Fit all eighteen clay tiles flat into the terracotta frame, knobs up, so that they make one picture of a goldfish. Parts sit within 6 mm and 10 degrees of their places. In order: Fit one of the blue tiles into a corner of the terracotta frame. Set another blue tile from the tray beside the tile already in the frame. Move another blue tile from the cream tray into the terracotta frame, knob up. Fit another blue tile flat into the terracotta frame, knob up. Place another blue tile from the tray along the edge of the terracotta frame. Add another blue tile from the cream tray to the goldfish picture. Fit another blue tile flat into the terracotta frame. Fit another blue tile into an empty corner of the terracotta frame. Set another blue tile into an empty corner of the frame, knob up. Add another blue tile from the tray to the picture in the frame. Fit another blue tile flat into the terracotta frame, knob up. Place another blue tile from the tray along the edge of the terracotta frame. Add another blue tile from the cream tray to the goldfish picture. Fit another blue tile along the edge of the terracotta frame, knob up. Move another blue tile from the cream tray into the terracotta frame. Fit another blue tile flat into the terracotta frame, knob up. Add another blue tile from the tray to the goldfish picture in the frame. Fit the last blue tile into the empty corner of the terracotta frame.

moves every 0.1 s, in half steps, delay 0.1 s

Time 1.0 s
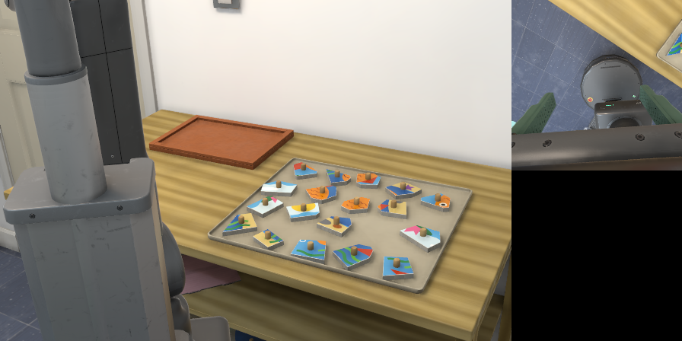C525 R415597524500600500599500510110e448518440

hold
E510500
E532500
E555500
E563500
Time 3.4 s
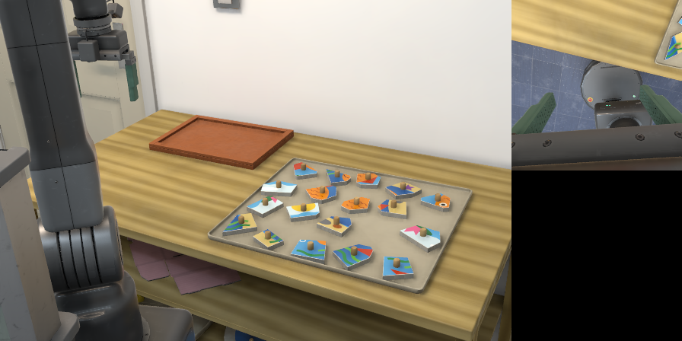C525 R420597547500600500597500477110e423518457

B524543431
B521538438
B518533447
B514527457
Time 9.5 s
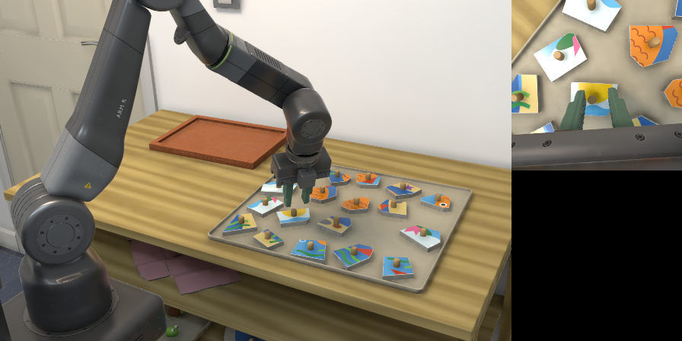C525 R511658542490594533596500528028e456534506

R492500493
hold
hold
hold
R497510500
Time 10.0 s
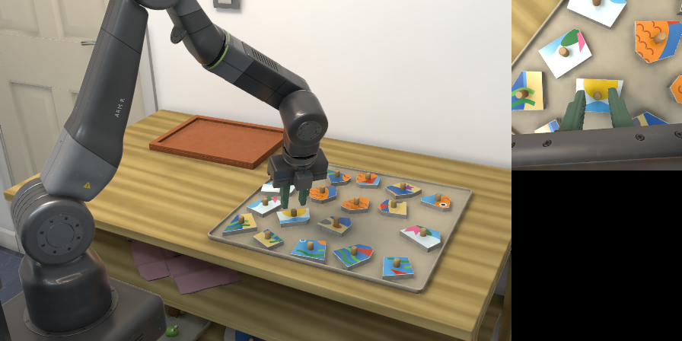C525 R510658540490594533596500528028e455533505

R499520498
R500522500
R499516498
R497508500
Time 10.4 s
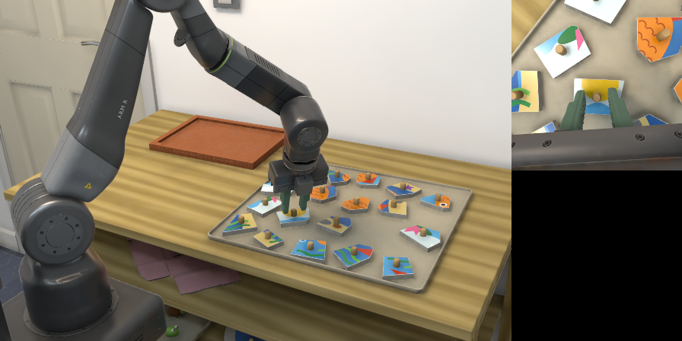C525 R510662540490594533596500528028e457535506

hold
hold
R497498500499500498478
hold
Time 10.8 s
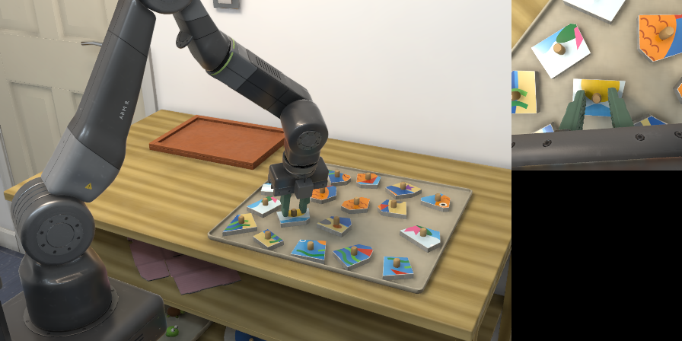C525 R510663540491594533596500528028e458535507

R497498500500500500500
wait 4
R499500498500500500504
hold
hold
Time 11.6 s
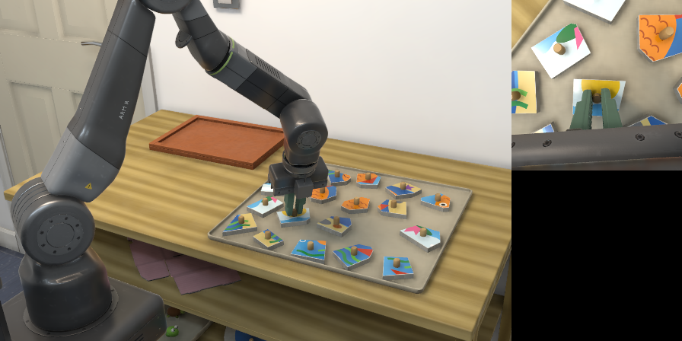C525 R510663540491594532596500528011e458535507

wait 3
R497482500
R497462502
R491446515500504500500
R483442531500506500500
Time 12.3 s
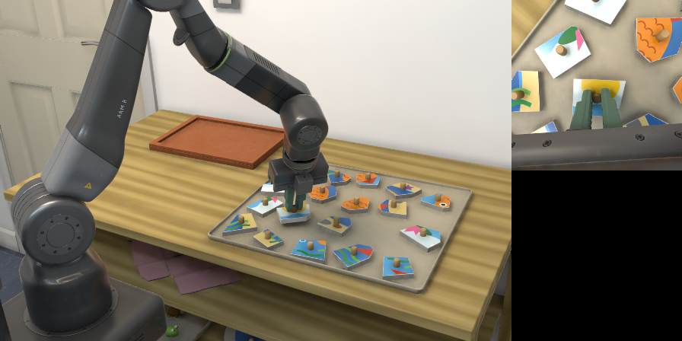C525 R510659541491594532596500528011e456534505

R473454556500510500500
R465472580500512500500
R459488595502512499500
R456496600502512499500
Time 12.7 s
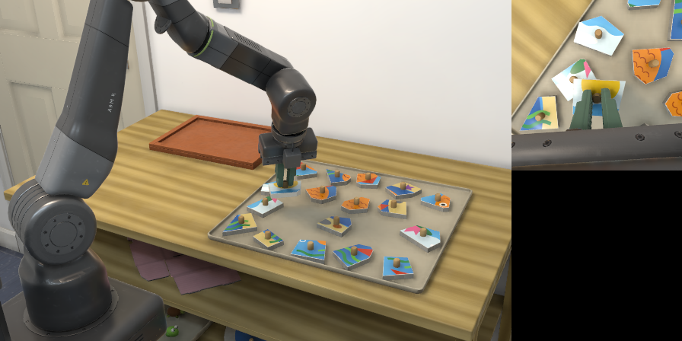C525 R505650552493594533598500521011e447530507

R454500601500512500500
R454498601500514500500
R454498601503514500500
R456498600503512500500
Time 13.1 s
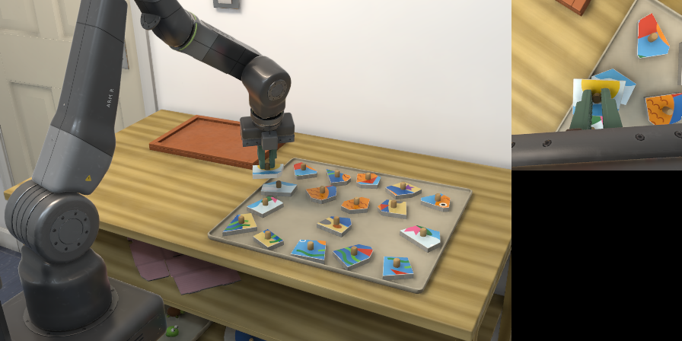C525 R495650574496594533599500512011e441531516

R456500600500512500500
R457498601500512500500
R454498601502512499500
R456498600503514500500
